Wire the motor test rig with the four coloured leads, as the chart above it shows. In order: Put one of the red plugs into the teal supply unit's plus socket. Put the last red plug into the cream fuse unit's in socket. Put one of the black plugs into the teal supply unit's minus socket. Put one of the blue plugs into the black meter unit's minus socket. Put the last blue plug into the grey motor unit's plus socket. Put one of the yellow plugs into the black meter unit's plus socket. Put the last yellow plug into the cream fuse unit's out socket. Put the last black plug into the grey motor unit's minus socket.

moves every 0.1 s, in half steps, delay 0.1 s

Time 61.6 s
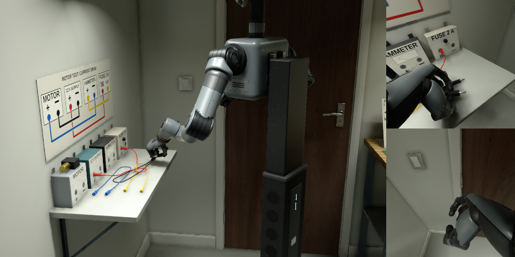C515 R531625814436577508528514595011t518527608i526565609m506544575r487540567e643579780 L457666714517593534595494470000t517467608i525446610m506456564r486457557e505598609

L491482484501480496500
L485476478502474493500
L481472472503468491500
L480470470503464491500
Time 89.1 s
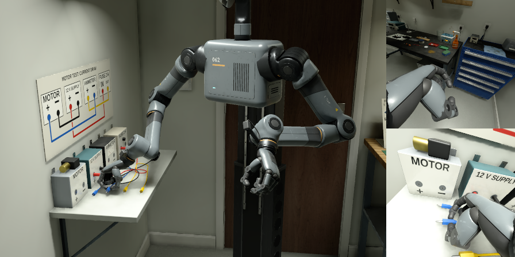C515 R413668625489592464410506543001t517532607i525555608m506544568r487541560e459592714 L541625521440577478451486586012t517473607i526434609m506457575r487460567e632600602

R500480500m500500497
Rm500500497r500501498
R500500500
hold
R501498502500502500500
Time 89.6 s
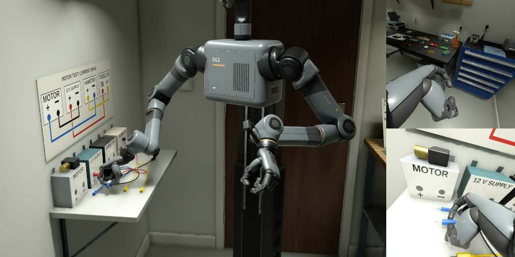C515 R413665625489593464410506542001t517533608i525555609m506544564r486543557e459590715 L541625521440577478451486586012t517473607i526434609m506457575r487460567e632600602

R508488512499510498500
R515478524497518497500
R521468535494526496500e516492526
R526462544492532494500e520490531
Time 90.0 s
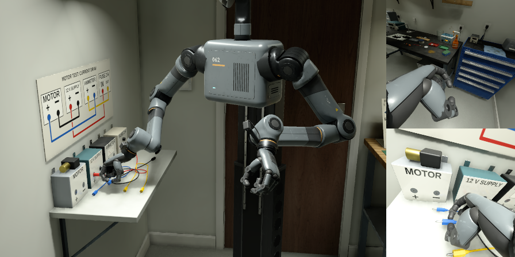C515 R415662629487592463414509551001t517533608i525555609m506544564r486543557e460590717 L541625521440577478451486586012t517473607i526434609m506457575r487460567e632600602

R528460549491536493500t502508496i499493496m500501500r500500499e525492534
R527464552493538492500t502510495i499491495e529496532
R523470551493538492500t503511495i499490494e540504530
R519478555491536493500t503513494i499489493e563518527
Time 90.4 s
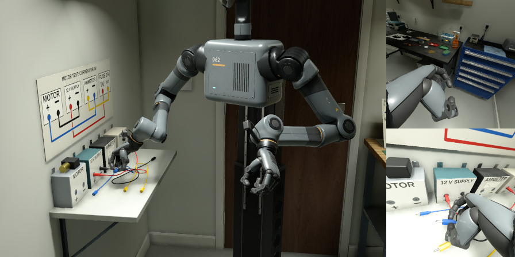C515 R420653639482590461431517571001t517533607i525555609m506545563r486543556e465588724 L541625521440577478451486586012t517473607i526434609m506457575r487460567e632600602

R516486558492536494500t503514493i499487492e585528523
R514494563492536494500t504516492i499486491e594532513
R512498564494536494500e590526508
R511500566494538494500t504514493i499488492e584522502
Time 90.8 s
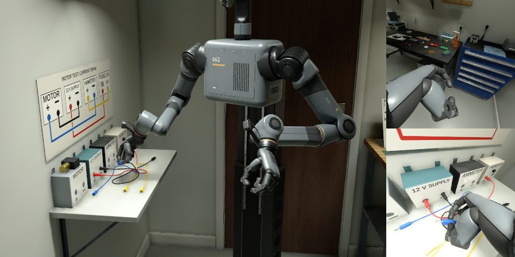C515 R424651652476589461454525585001t516533607i525555609m506545564r486543556e482593729 L541625521440577478451486586012t517473607i526434609m506457575r487460567e632600602

R508500565492538494500t503512494i499489493e580518499
R508502565491536493500t503511495i499490494e580518493
R510502564493536492500t503507497i500493496m500500499e576516486
R512502564493536492500e564508488
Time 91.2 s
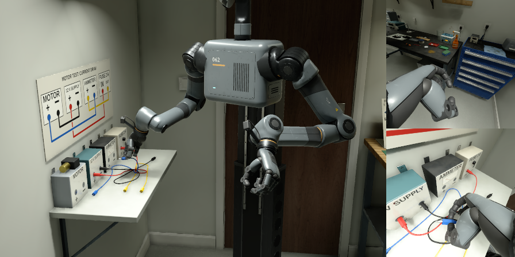C515 R425651666471588463480533592001t516533607i525555609m506545563r486543556e500597729 L541625521440577478451486586012t517473607i526434609m506457575r487460567e632600602

R510500564492536494500e563510480
R508500565492538494500e560510477
R510502564494538494500
R506504564493536492500
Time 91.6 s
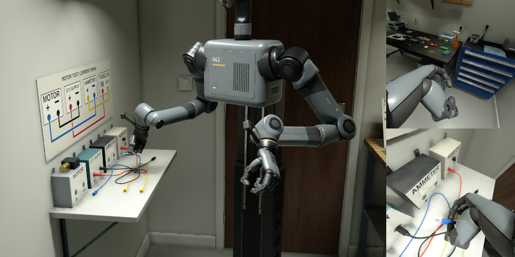C515 R428651680465587466507539592001t517533608i525555609m506545563r486543556e514599725 L542625521440577478451486586012t517473607i526434609m506457575r487460567e632600602

R497512569491536493500m500500501
R487520570491536493500t502508496
R475528568494534494500t502510496i499491495e490510491
R468534565496530495500t502511495i499490494
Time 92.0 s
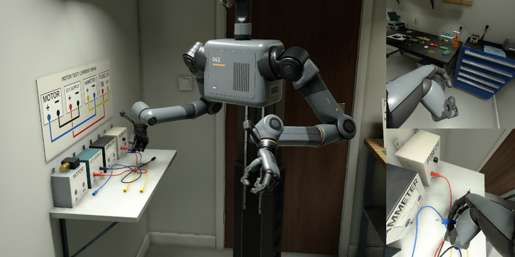C515 R426654695461587470534544583001t517533607i525555609m506545563r486543556e519600722 L542625521440577478451486586012t517473607i526434609m506457575r487460567e632600602

R468532552496522495500t503513494i499489493
R475524537497514497500t503514493i499487492
R486512520498508501500t503516492i499486490
Rt503514493i499488492
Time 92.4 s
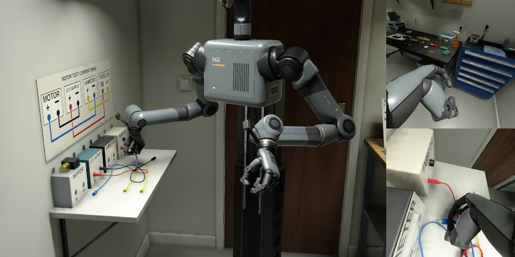C515 R420660705460587473547545576001t517533607i525555609m506545564r486543556e515602721 L541625521440577478451486586012t517473607i526434609m506457575r487460567e632600602

Rt502509496i499492495m500500499
Rt503507497i500493496
hold
hold
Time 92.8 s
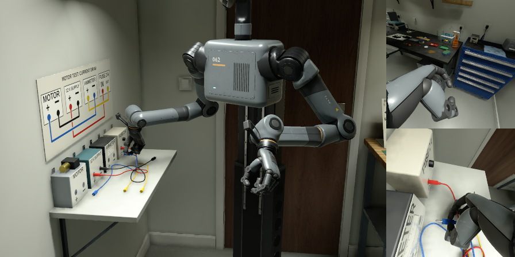C515 R420660705459587474547545576001t517533608i525555609m506545563r486543556e514602720 L542625521440577478451486586012t517473607i526434609m506457575r487460567e632600602

Rm500500501
hold
hold
R486504503501494497500
R470510506501488496500
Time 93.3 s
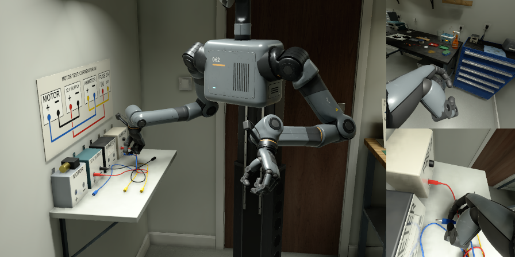C515 R420660705459587474547545576001t518533608i525555609m506545564r486543556e514602720 L541625521440577478451486586012t517473607i526434609m506457575r487460567e632600602

R464510506499488498500
R467506508499492498500
R476502504e477498506
R486498503
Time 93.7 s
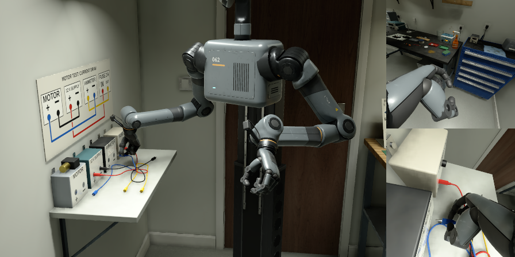C515 R414662707463588471542544579001t518533608i525555609m506545564r486543556e508603721 L541625521440577478451486586012t517473607i526434609m506457575r487460567e632600602

R492500501
R492500501
R492500501
R492500503
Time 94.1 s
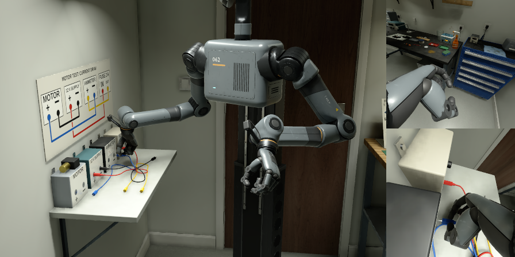C515 R411662707463588471542544579001t518533608i525555609m506545564r486543556e505603722 L542625521440577478451486586012t517473607i526434609m506457575r487460567e632600602

R494500502
Rt502508496
Rt502510495i499491494
Rt502511495i499490494
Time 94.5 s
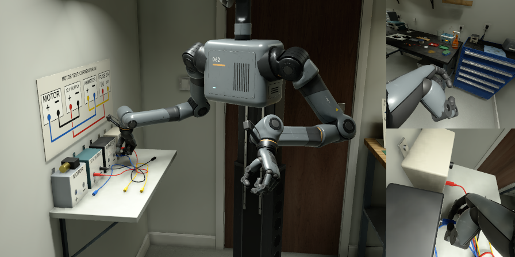C515 R410662707463588471542544579001t517533608i525555609m506545564r486543556e504603722 L542625521440577478451486586012t517473607i526434609m506457575r487460567e632600602

Rt503513494i499488492
R496500499t503515493i499487491
R494500500t504516492i499486490
R492500501
